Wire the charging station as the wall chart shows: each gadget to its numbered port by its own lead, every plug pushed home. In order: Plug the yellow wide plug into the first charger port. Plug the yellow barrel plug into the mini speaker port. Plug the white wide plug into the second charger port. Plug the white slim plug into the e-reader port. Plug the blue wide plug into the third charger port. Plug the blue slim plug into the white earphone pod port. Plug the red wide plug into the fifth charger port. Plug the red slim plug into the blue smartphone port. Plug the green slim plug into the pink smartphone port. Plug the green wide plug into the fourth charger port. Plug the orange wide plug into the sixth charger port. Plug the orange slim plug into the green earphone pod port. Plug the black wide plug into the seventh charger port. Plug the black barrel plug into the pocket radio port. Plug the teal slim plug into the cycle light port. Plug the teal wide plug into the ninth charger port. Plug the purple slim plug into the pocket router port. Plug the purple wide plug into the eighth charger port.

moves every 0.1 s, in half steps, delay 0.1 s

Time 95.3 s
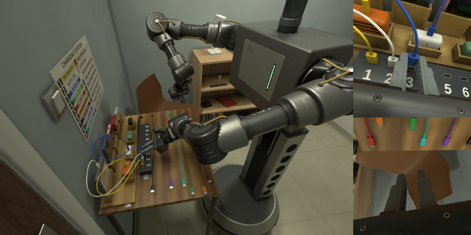C539 R492652479478587545410500457018e476548474 L452664390414550487485500599015e518594338

L499502502
L498508506
L500510506
L501510504
L501510502
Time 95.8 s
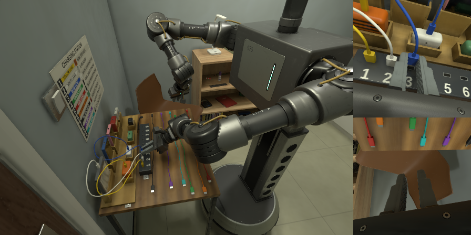C539 R492652479478587545410500457018e476548474 L451665391414550487485500599015e518595339

L499512502
L500512500
L500512500
L500514500
L500516500
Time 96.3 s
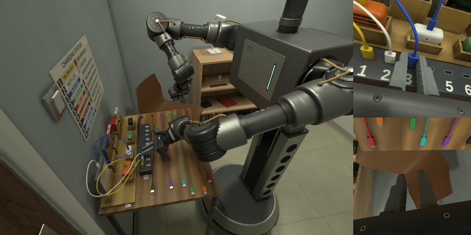C539 R492652479478587545410499457018e476548474 L451667391414549487485500599015e518595341

L500520500
L501522498
L501526498
L501522498
L498502499
